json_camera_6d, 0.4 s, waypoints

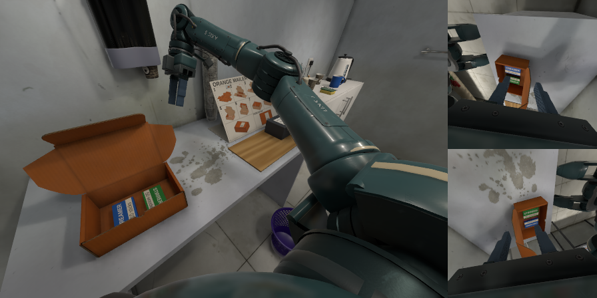R -148 -147 458, -20 95 24, 63 31 -71, 50. L -487 19 276, 41 69 60, -47 -40 79, 50. Base. Head -35 37. Camera 436, 0 -79 -61
{"right": {"position": [-0.148, -0.147, 0.458], "rotation": [0.749, -0.007, 0.663, 0.632, 0.310, -0.711], "gripper": 0.050}, "left": {"position": [-0.487, 0.019, 0.276], "rotation": [-0.782, 0.603, -0.157, -0.470, -0.403, 0.785], "gripper": 0.050}, "base": [0.000, 0.000, 0.000], "head": [-0.618, 0.653]}

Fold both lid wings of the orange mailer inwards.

{"right": {"position": [-0.154, -0.125, 0.504], "rotation": [0.800, 0.042, 0.598, 0.564, 0.288, -0.774], "gripper": 0.050}, "left": {"position": [-0.492, 0.026, 0.312], "rotation": [-0.686, 0.684, -0.247, -0.566, -0.290, 0.772], "gripper": 0.050}, "base": [0.000, 0.000, 0.000], "head": [-0.615, 0.653]}
